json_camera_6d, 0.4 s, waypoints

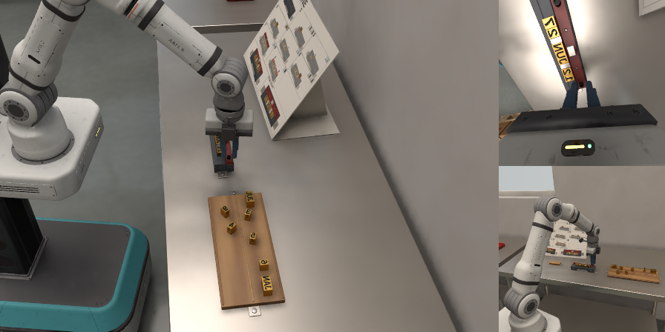R -50 -34 1324, -3 72 70, 100 4 1, 16. Base. Camera 955, 3 -72 -70
{"arm": {"position": [-0.050, -0.034, 1.324], "rotation": [0.022, -0.698, 0.716, 0.999, 0.038, 0.007], "gripper": 0.016}, "base": [0.000, 0.000, 0.000]}

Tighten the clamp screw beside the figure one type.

{"arm": {"position": [-0.050, -0.036, 1.322], "rotation": [-0.672, -0.530, 0.517, 0.740, -0.454, 0.497], "gripper": 0.016}, "base": [0.000, 0.000, 0.000]}
